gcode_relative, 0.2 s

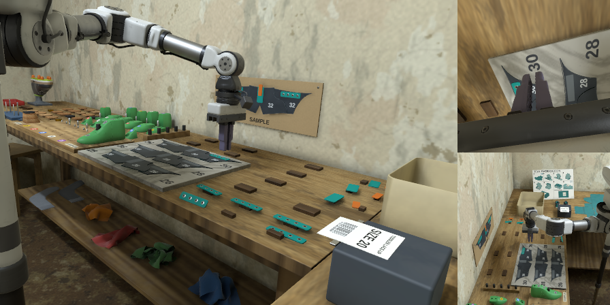R 677 -197 69, 0 0 -100, -99 16 0, 8. Base. Camera -92 -689 280, 82 51 -24, 54 -84 6

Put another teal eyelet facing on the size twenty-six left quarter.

G91 G1 X-33.1 Y-31.2 Z0.6 A0.0 B0.0 C0.0 S32.0
